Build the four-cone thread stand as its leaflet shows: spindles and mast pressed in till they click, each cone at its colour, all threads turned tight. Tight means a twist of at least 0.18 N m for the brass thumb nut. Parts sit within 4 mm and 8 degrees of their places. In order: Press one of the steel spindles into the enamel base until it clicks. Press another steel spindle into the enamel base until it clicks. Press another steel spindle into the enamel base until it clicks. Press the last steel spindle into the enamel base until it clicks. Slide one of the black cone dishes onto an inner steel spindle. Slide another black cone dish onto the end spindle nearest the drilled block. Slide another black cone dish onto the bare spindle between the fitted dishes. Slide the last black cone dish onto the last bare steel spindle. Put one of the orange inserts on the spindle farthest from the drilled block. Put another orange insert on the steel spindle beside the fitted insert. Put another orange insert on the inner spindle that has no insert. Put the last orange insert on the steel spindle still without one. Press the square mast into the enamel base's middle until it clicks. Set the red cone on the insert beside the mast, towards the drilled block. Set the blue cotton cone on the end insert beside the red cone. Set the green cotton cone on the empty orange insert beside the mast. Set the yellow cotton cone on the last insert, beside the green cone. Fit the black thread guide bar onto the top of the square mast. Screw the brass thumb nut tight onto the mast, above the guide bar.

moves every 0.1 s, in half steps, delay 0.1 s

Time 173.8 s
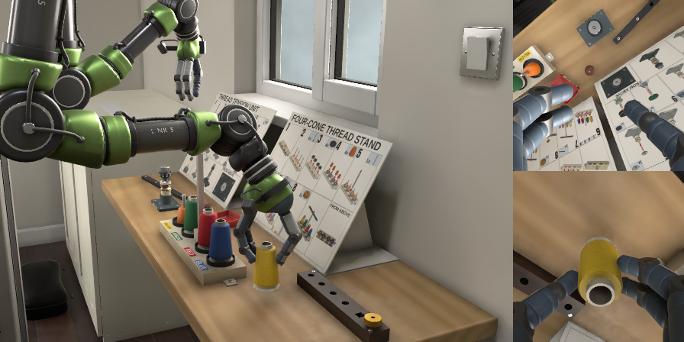C516 R505603488500600500406500535033t500475645i512525646m488524646e417536448 L459549620500600500526500597048t500533645i512468646m488468646e395540561

R385414545502460501500
R384416553502458501500
R386420562501458503500
R389424572501456503500
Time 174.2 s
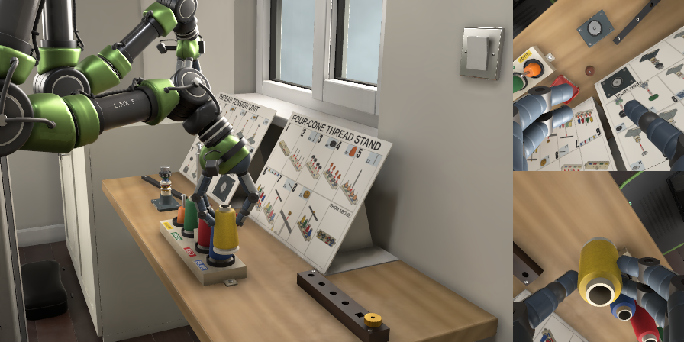C516 R486587496502600501401502511033t500475645i512525646m488524646e413531431 L458549620500600500526500597048t500533645i512468646m488468646e395540561

R394430582501452503500
R398436594502450501500
R406442607502448501500
R415450619501444503500
